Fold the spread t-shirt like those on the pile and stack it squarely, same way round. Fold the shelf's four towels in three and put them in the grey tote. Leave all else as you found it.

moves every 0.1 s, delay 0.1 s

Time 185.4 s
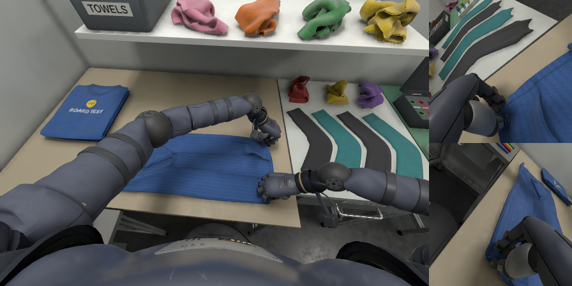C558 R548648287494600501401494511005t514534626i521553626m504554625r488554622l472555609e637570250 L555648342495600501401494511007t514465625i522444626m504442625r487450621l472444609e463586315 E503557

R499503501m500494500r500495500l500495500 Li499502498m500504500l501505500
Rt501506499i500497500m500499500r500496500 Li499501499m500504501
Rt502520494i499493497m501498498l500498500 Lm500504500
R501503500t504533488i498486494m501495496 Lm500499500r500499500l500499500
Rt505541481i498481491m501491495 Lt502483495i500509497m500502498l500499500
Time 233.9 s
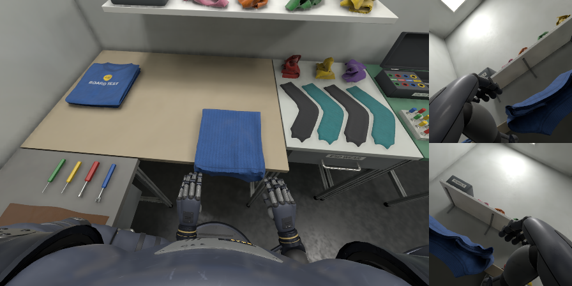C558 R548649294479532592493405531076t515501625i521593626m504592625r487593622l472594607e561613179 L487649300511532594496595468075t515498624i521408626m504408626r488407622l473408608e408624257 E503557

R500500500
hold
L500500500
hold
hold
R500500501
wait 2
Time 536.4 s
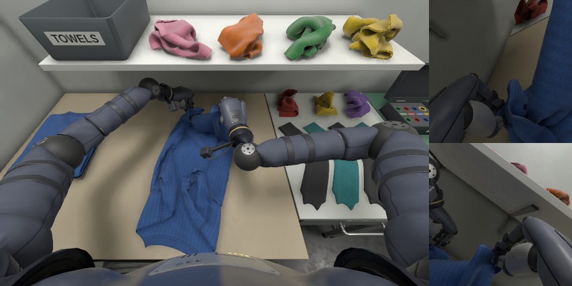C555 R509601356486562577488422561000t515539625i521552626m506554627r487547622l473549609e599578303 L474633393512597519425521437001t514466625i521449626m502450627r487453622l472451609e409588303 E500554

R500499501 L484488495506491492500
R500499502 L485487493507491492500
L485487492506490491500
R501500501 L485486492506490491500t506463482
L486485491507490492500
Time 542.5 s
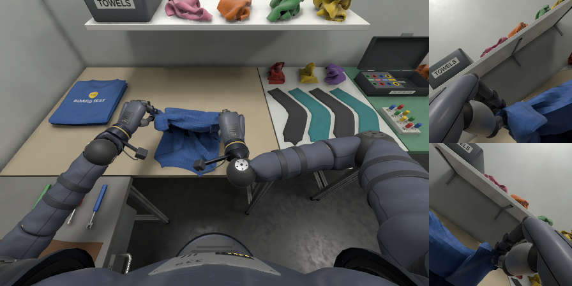C555 R509609346493567574493426566000t515539625i521552626m506554627r487547622l473549609e594586303 L448609358525567570478575437001t513465624i521449626m501449628r487453622l472451609e388613243 E500554

R497518483493499499500 L497518487493503502500
R497519484491499498500 L497518488491503503500
R496519485489499498500e496506499 L497519489490502504500
R496519486489499499500e496505499 L498519489490502504500
R498518488490499499500e498505498 L498519490491502504500
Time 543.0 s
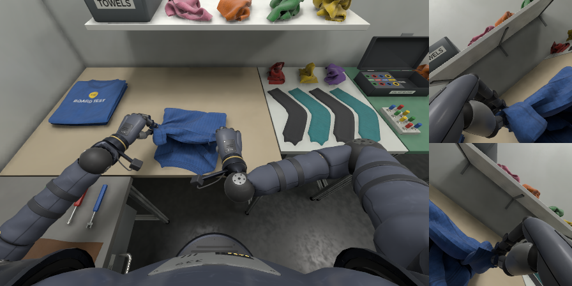C555 R507618337493575565491434575000t515539625i521552626m506554627r487547622l473549609e592591301 L446618351525575561472566430001t513465624i521449626m502449628r487453622l472451609e381605240 E500554

R498518489490499499500e498505498 L499518490491503504500
R498518491490499498500 L499518492490503504500
R498518492490499498500 L499518494490502504500i498521490
R498518493489500499500 L500518495490501504500
R498517494489500499500 L500517495491501504500
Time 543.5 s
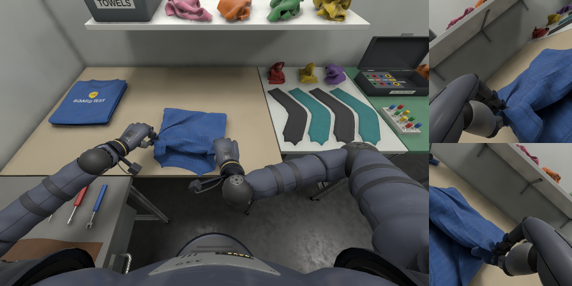C555 R505629331494586550488450586000t515539625i521552626m506554627r487547622l473549609e591594300 L445629346521587545464550421001t513465624i521450626m502450627r487453622l472451609e376598243 E500554

R499517495490500498500 L500516496491502505500
R499516496490500498500e498501500 L500516497491502505500
R499514498491500499500e499499501 L500515498491501504500
R499512499492500499500e500499501 L501513498492501503500
R500510499494500499500 L501509499494501502500
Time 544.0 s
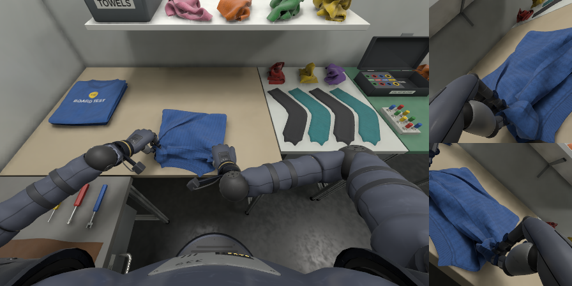C555 R505639327496595531487469594000t515538625i521552626m506554627r487547622l473549609e590595299 L445639343513595528458531415001t514466624i522450626m502450627r488453622l472451609e375596249 E500554

R500506499496500500500 L500506499496500502500
R500503500498500500500
hold
L500501500
hold
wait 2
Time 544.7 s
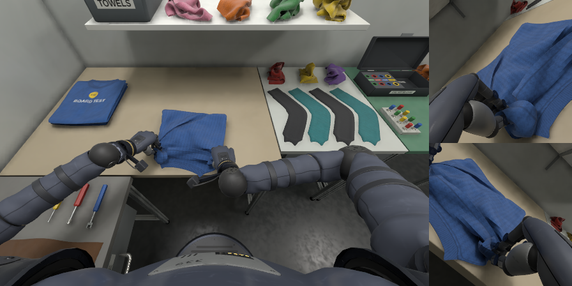C555 R504642327497597524487475596000t515538625i521552626m506554627r487547622l473549609e590596299 L445642342511597522457525413001t514466625i522450626m502450627r488453622l472451609e376596251 E500554

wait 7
R500496501501500500500 L500497500501500499500
R501492502503500500500 L500492501503500499500
R502486504505500501500 L500487502505499498500
R502482506507500501500 L501482504506499497500
R502478509509500501500e503491504 L501477506507499496500
R503476511509500501500e503489505 L501475508508499496500
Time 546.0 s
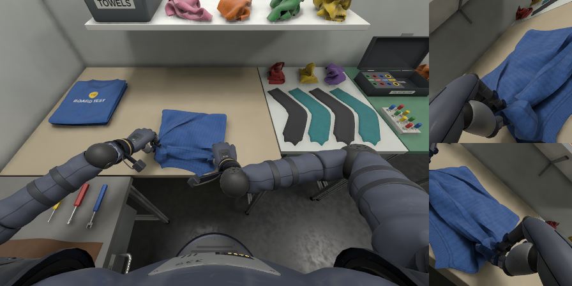C555 R505637329496595531487468594000t515539625i521552626m506554627r487547622l473549609e591594300 L445637344514595528459531415001t514466624i522450626m502450627r487453622l472451609e375595250 E500554

R503476512509500502500e504490504 L501476510509499496500
R503477514509500502500e505490503 L501476512508499496500
R503476516508500501500 L502476514507499497500
R503475517507500501500 L503475516507500497500
R503476518506500501500 L503476519507500497500
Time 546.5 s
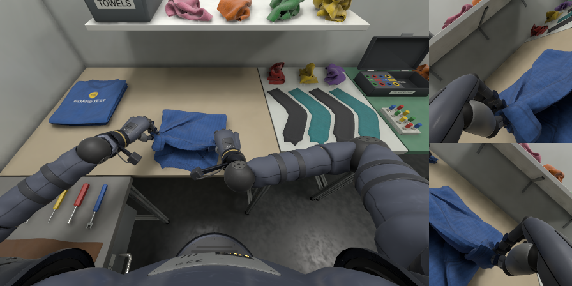C555 R507624337494588547488453587000t515539625i521552626m506554627r487547622l473549609e593589302 L446624350520589542463546419001t514465624i522450626m502450627r488453622l472451609e375596250 E500554

R504477520506500501500 L503477521506500497500
R504480522507500501500e506487503 L503480522506500497500
R504484523507500501500e505487503 L504483523506500498500
R504489524506500501500 L504489525506500498500
R505493525505500501500 L505494526505500498500
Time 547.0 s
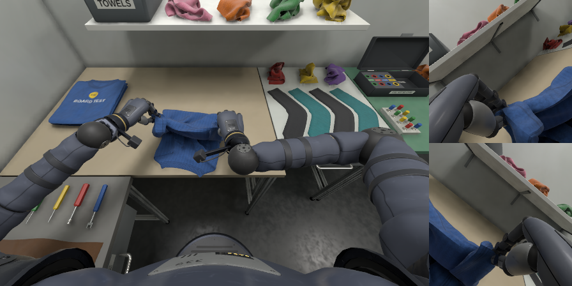C555 R508612348492582557489443581000t515539625i521552626m506554627r487547622l473549609e596582303 L448612362524582552465557426001t514465624i522450626m502450627r488453622l472451609e378598257 E500554

R506497530504500501500 L505497530503499498500
R506498534e503493501 L505498534502499499500
R505499534502500500500e501492503 L505498534503500499500
R505499530502500500500e500495502 L505499530
R503500519e500497501 L503500519
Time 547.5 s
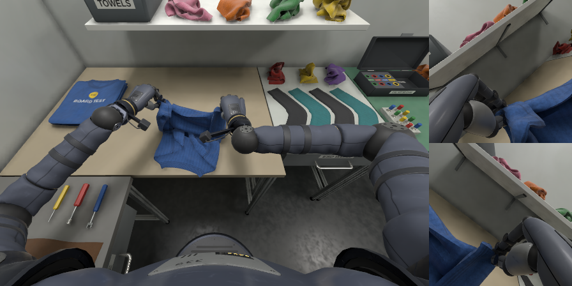C555 R511610365492578562489438577000t515539625i521552626m506554627r487547622l473549609e598579303 L451610379526578557467563429001t514465624i522450626m502450627r487453622l472451609e385601269 E500554

R501500506 L501500506
R498504489498500500500 L498504489498500501500
R496508477496500499500 L496508477496500502500
R495511471495500499500 L495511471495500502500
R495514469494500499500e497507499 L495514469495500502500
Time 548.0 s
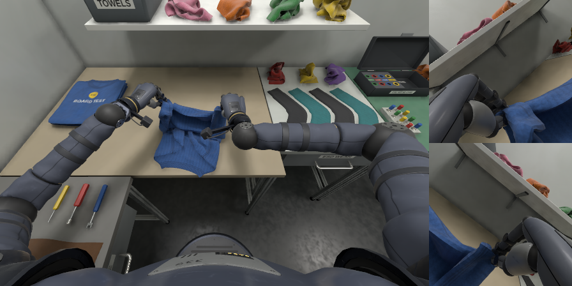C555 R512611367492579561489439578000t515539625i521552626m506554627r487547622l473549609e598579303 L452611380526579555467561428001t514465624i522450626m502450627r487453622l472451609e386601270 E500554

R496516472493500499500e496506500 L496516472494500503500
R496517477493500499500e496506500 L497517477493500503500
R496520480492500499500 L497520479493500503500
R496522480492500499500 L497522480493500503500
R497523481492500498500 L497523481493500503500
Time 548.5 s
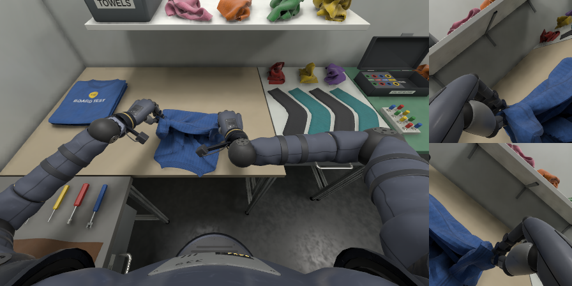C555 R509621351493586550488450586000t515539625i521552626m506554627r487547622l473549609e596583303 L449621364521586546464550422001t514465624i522450626m502450627r487453622l472451609e381599261 E500554

R497522482492500498500 L498522483493500503500
R497521485492500499500 L498521485492500504500
R498520487491500499500e496505499 L498520487491500504500
R498518490490500499500e496502501 L499518489491500504500
R498517491490500499500e496502501 L499517490491500504500
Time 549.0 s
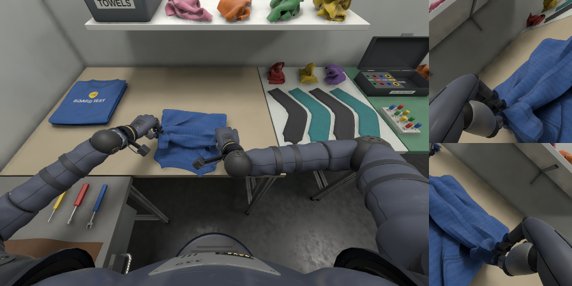C555 R507633341495593536487464592000t515539625i521552626m506554627r487547622l473549609e594589301 L447633355515593533461536415001t514465624i522450626m502450627r488453622l472451609e379599257 E500554

R498515492491500499500 L499515492492500504500
R499513494492500498500 L499513494492500503500
R499509496494500499500 L500509497494500502500
R499506498496500500500 L500506498496500502500
R500503499
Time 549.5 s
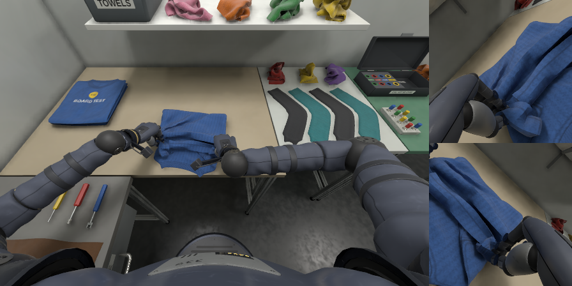C555 R507640337497598522487478597000t515538625i521552626m506554627r487547622l473549609e592590302 L447640351510597520459522411001t514466624i522450626m502450627r488453622l472451609e379598259 E500554

hold
hold
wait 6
Rt505537481 L500501500t505464483m503513492
R500500500499501499500t503526488i499487494m499494495r499506501l498506501 L500501500499499500500t504475490i498510495m502504495r499493501l499494501
R500501500498502499500t501502497i500507500m498509499r499515501l498513501 L500501500498498501500t501498498i499491500m501489499r499484501l498485501
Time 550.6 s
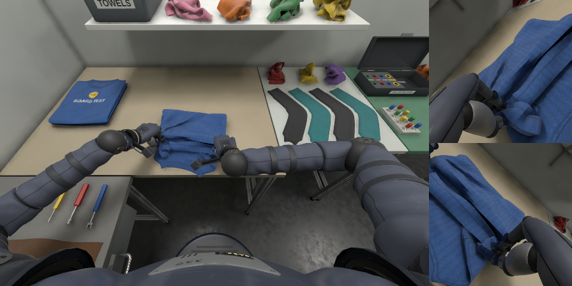C555 R506641337497598520487480597000t515538625i521552626m506554627r487547622l473549609e592590301 L447641351508598518459520411001t514466625i522450626m503450627r488453622l472451609e380599260 E500554

R499501500498503500500t500485499i499518499m498513499r500523500l499521501 L501501500498498501500t500515500i500477500m499480499r499476500l500476500
R499501500497504500500t500480500i499519500m499517499r500517499l501520499 L501501500497498501500t501519501i500479500m500483499r500482500l502478499
R499501500496504500500t499480501i499517499m499513499r501508499 L501500500497497501500t501519501i500479499m501485499r501491499l502487499
R499501501497504500500t500491500i500507499m500507499r501506499l501507499 L501501500497497501500t500507500i499486498m500492499r501493499l501494499
R499501501498503499500t500498500i500502500m500502500 L501501500498498501500t500501500m500496500
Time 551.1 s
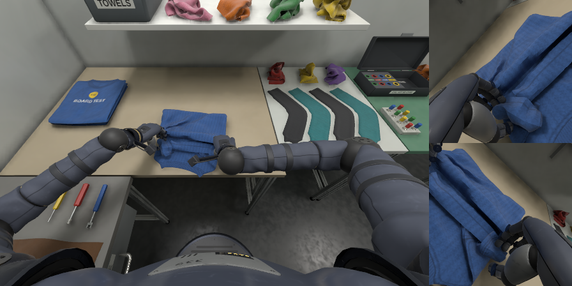C555 R506642337499599516492484598028t515525624i521569626m504569625r487568622l472571610e590591302 L447642350506599514462516409033t515478625i521430626m504431626r487430623l472426610e381600261 E500554

R500501500498502499500r500504500 L501500500498499501500t500498500i500495499
R500500500499502500500 L501500500499499501500i500501500r500499500
Li501505501
Li500506502
hold
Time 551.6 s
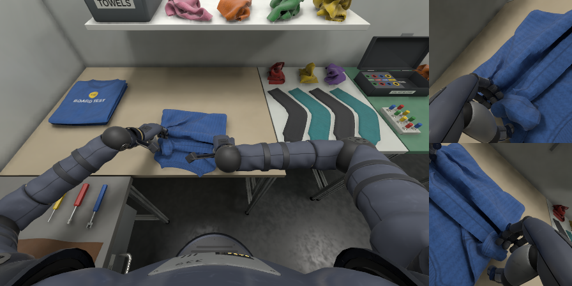C555 R506642337500599512496488599037t515521624i521572626m504573625r487573622l472575609e588591303 L447642350504599511465512407043t515481625i521421624m504426625r487425622l472423609e382601263 E500554

hold
Li500502500
Rt500496500i500504500m500504500r500504500l500504500 Lt500504500i500497500m500496500r500496500l500496500
R499499500499499500500t500494500i500506500m500506500r500506500l500506500 L500500500499500500500
R499498500499498500500t500495500 Li501496499
R498496501499498500500 L500500501499501501500i500498500
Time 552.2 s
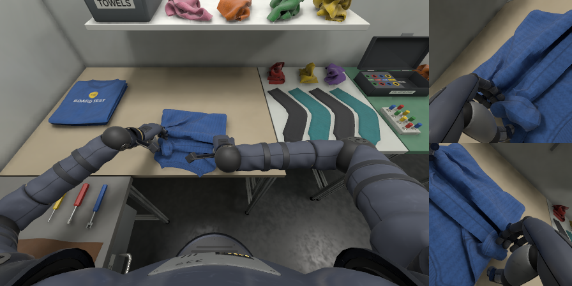C555 R506642337500599512496488599043t515518624i521575626m504576625r487576622l472578609e588591303 L447642350504599511465512407045t515483625i521423626m504423625r487423622l472420609e382601263 E500554

R497495502499497500500 L500500501498502501500i500499500
R496495503498496500500 L501500501
R496495503498495500500 L501500501498501501500
R496495504498495500500 L501499500498502501500
R495496505498495500500e500491505 L501499500498502501500
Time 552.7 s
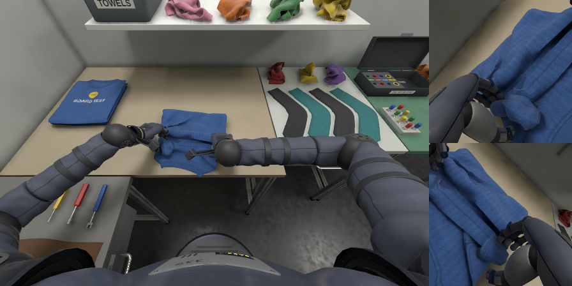C555 R504640338499600509489491599048t515516624i521578626m504579625r487579622l472581609e589589304 L447642350503600508463509408048t515485625i521422626m504422625r487421622l472419609e383600265 E500554

R495498505498495500500 L501500501498501501500
R495499505498495499500 L502500501497502501500
R495499508498495499500 L502500501497502501500
R495500510498495500500 L503500502496502501500
R495501512497495500500 L503500502496502502500m500499500
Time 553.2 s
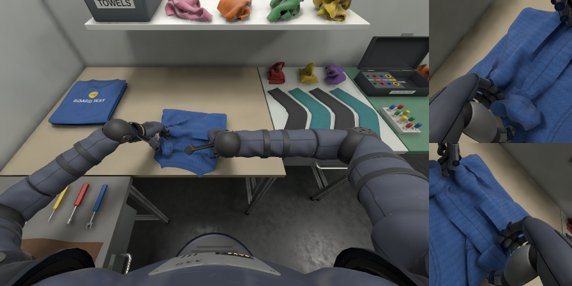C555 R502638341499600505480495598048t515516624i521578626m504579625r487579622l472581609e588586306 L448642351501600503459504409048t515485625i521421626m504422625r487421622l472419609e383600267 E500554

R495501513497496499500 L503500502496502502500
R495501512498496499500 L504500502496502502500
R495503509498496500500 L504501501496502502500
R497509505 L506502500
R499514503 L507504498
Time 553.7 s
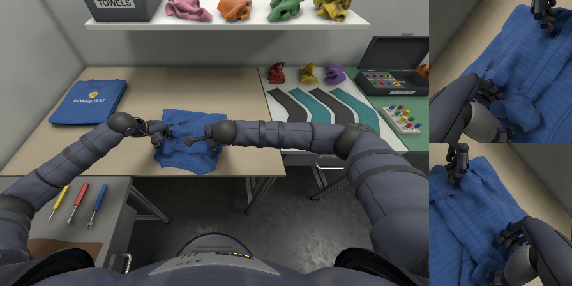C555 R499639346500600501473499596048t515516624i521578626m504578625r487579622l472581609e586584308 L450642351498600496456496410048t515485625i521421626m504422625r487421622l472419609e386600272 E500554

R499512499 L504504496
R499506497 L502504494
R498503493 L500503492
R498503489 L500502490e494496494
R499502485 L499502487i500501500m500500501
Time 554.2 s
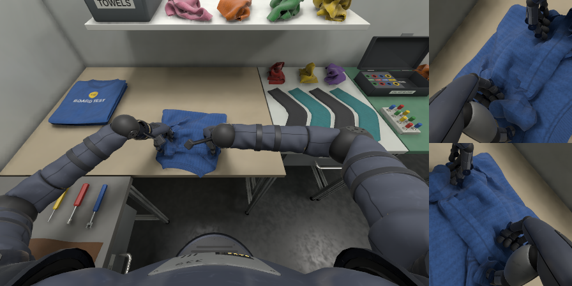C555 R498644346500600500472500596048t515516624i521578626m504578625r487579622l472581609e585586307 L452643349498600496456495410048t515485625i521421626m504421625r487421622l472419609e386601271 E500554

R500502482e501501499 L499503485
R500501481 L500503484
R499500482 L500502485
R499501485 L499502488
R500501490 L499502491m501501500
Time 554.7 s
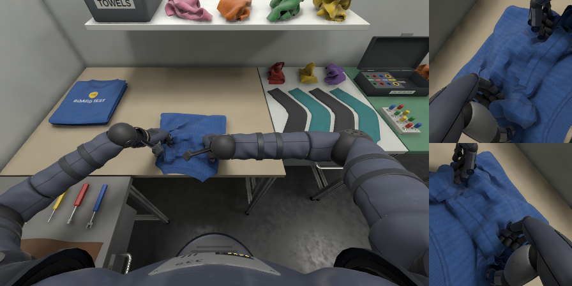C555 R497645338500600500472500596048t515516624i521578626m504579625r487579622l472581609e585588306 L451644343498600496456496410049t515485625i521421626m504421626r487421622l472419609e383599267 E500554

R500500495
R500500498
Li501502499
hold
hold
hold
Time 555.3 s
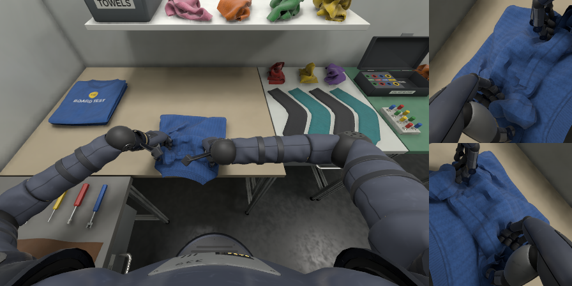C555 R497645334500600500472500596048t515516624i521578626m504579625r487579622l472581609e586589305 L451644340498600496456495410048t515485625i522423625m504422625r487421622l472419609e382599266 E500554

R500498500 L500500498i499500500
R500496499 L500498497
R500494496 L500495496i499500501
R500492494 L501493494m499501500
R500491492 L500492492i500500501
R499491490 L499493489
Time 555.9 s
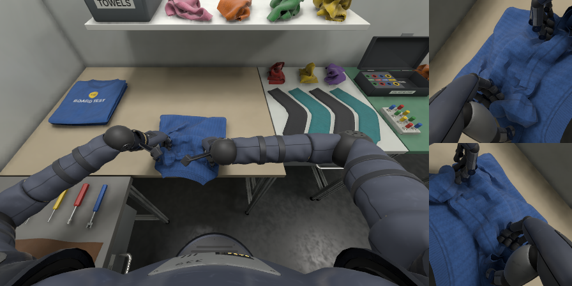C555 R497643332500600500472500596048t515516624i521578626m504579625r487579622l472581609e586588305 L451642338498600495456495410048t515485625i521422625m504422626r487421622l472419609e381598265 E500554

R499493488 L499495487m500500499
R499496487 L500497487
R499500486 L499499487m500499500
R499502486e497501500 L498501486
R499503486 L498503486
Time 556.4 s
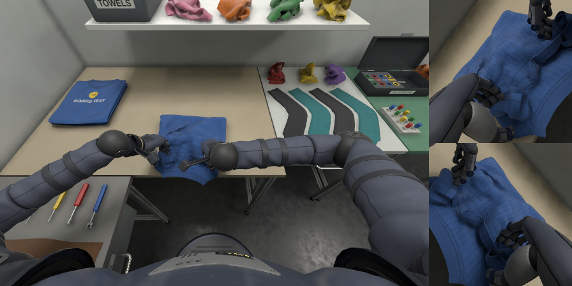C555 R497640326500600500472500596048t515516624i521578626m504579625r487579622l472581609e585589305 L451640331497600495456495410048t515485625i521422626m504422625r487421622l472419609e378595261 E500554

R499504487 L498504487
R499506487 L498504487
R499505487 L498504487
R499505488 L498504489
R499505490 L498505490
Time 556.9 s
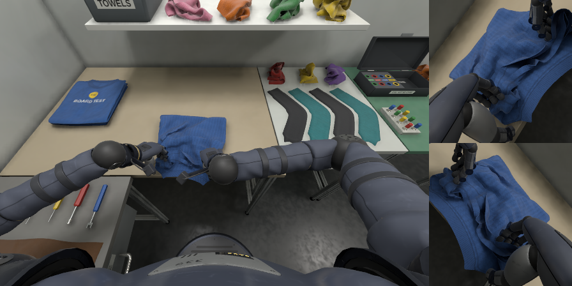C555 R496642319500600500472500596048t515516624i521578626m504579625r487579622l472581609e584592304 L450642324497600495456495410048t515485625i521422626m504421625r487421622l472419609e375593256 E500554

R499504493 L498504493
R500503495 L499502495
L500501498i500500499
hold
R500500500
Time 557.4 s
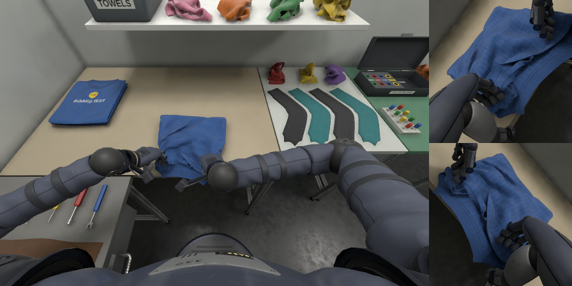C555 R496644315500600500472500596048t515516624i521578626m504579625r487579622l472581609e584594303 L449643321497600496456495410048t515485625i521422626m504421625r487421622l472419609e374592254 E500554

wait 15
Lr501500500
hold
hold
hold
hold
Lr499500500
hold
hold
hold
hold
hold
hold
hold
hold
hold
hold
hold
Lr500501500
hold
hold
hold
hold
hold
hold
hold
hold
hold
hold
hold
Lr500499500
hold
hold
hold
Lr500501500
hold
hold
hold
hold
hold
hold
hold
hold
hold
R500496499t500504500i500496500m500496500r500496500l500496500 L500497498t500499500m500501500r500505500l500505500
R501492498t500509499i500495499m500498500r500494500l500494500 L500493496t500490499i500504500m500503500r500506500
R501488497t500503500i500497500m500497500r500497500l500497500 L500489495t500496500i500503501r500503500l500503500
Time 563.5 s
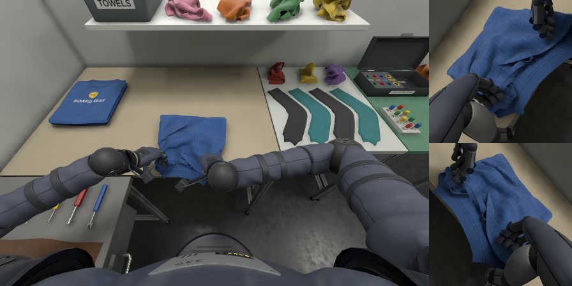C555 R496644315500600500472500596047t515516624i521578626m504578625r487578622l472580609e584594303 L449643320497600495456495410048t515485625i521422625m504421625r487422622l472420609e374592254 E500554

R502485498500499500500t500507499i500495499m500498500r500495500l500495500e501491505 L500487496t500490499i500505500m500503500r500503500l500503500
R505483504501497500500t500498500i499500500r500501500l500501500 L501485500501501499500t502480495i500511498m501507498r500504500l500504500
R507484510502495500500 L502485506502502499500t500502500i500501500m500501500r500499500l500499500
R510486517502494501500i500502500r500502500 L504485511502503499500
R511487521502493501500 L506487514501502499500i500494501r500497500
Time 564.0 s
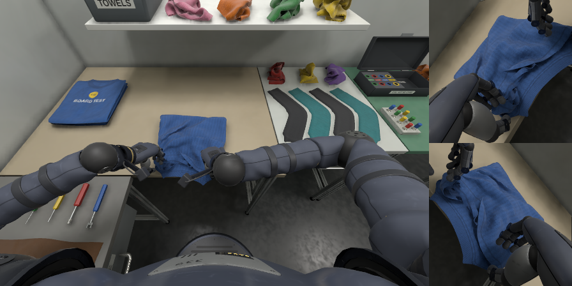C555 R498636317500600502468498595038t515521624i521573625m504574625r487574622l472576609e587588305 L449636320498600497454497411022t516467622i521432624m504428624r487428622l472426609e372588254 E500554

R513490524502494501500 L506490516502502499500
R512492524502494501500 L506494516502502499500
R511495523501494501500e517486496 L507497514
R510497523500495500500e514486498 L508499513
R510499523500496500500e511488498 L508500513
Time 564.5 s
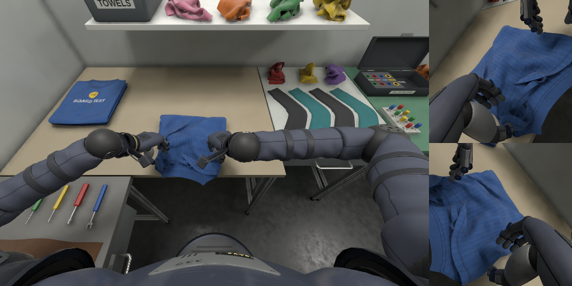C555 R504631329498600505457495590040t515520624i521574625m504574625r487575622l472577609e597581303 L453631328500600499451499413040t515480624i521426625m504425625r487425622l472423609e376592260 E500554

R510499522500496500500 L509500512
R509499520500496500500 L509500511
R508499518500497500500 L509500509
R506499514501498500500 L507500507
R503500510501498500500 L504500504
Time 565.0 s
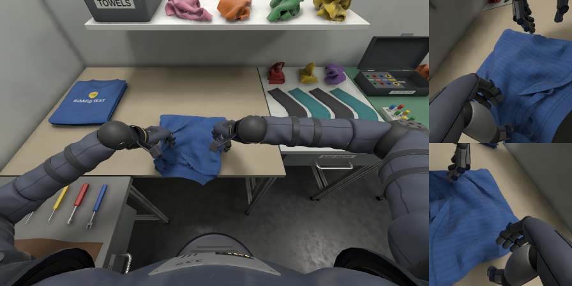C555 R509630341498600504450495587040t515520624i521574625m504574625r487575622l472577609e602576302 L458631335500600500451500413040t515480624i521426625m504425625r487425622l472423609e381597267 E500554

R501500505 L502500502
hold
hold
hold
R500500501t500504500i500496500m500495500r500495500l500495500 L501500500500501500500t500495500i500508500m500508500r500505500l501506500
R499500503 L502500501500502500500i500510500m500510500
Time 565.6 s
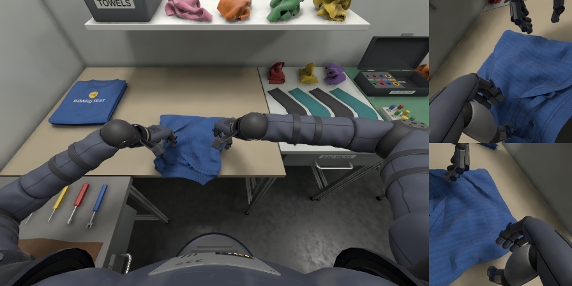C555 R510630343498600505449495586040t515520624i521574625m504574625r487575622l472577609e603575302 L459631335500600500451500413040t515480624i521426625m504425625r487425622l472423609e382598268 E500554

R498500505r500495500 L504500501500503500500t500495500i500505500m500505500r500505500
R498500507499501500500t500503500i500496500m500495500r500495500l501495500 L505500501499503501500t500496500i500504500m500504500r500505500l500505500
R499500509t500503500r500495500l501495500 L506500502499504501500t500496500r500505500l500505500
R499500511i500496500m500495500r500495500l500495500 L507500503499505501500
R498501511t500503500i500496500m500495500r500495500l500495500 L508500502499505501500
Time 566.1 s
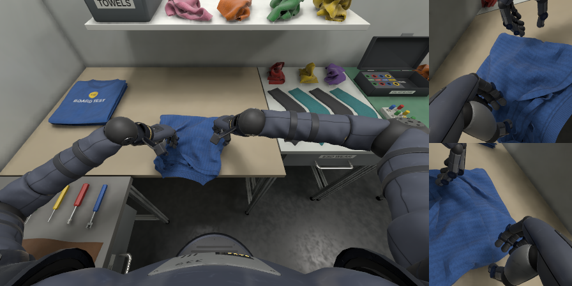C555 R509630347498600504449496586027t515525624i521568625m504566625r487566622l473569609e601575303 L461631336499600499446498416023t515473624i521435625m504435625r487434622l473432609e384598270 E500554

R497501510t500503500m500495500r500495500l500495500 L508500501498505501500t501490498i500506499m500503499
R498501510500501500500i500496500m500495500r500495500l500495500 L507500502498505501500t500498500i500501500m500501500
R498501511t500503500i500496500m500495500r500495500l500495500 L506500502499504501500t500492498i500504499m500503499
R498502511499500499500t500503500i500496500m500495500r500495500l500495500 L506501502499504501500t499504501i500497500m500499500
R498502510499500499500t500504500i500496500m500495500r500495500l500494500 L506501501499505501500
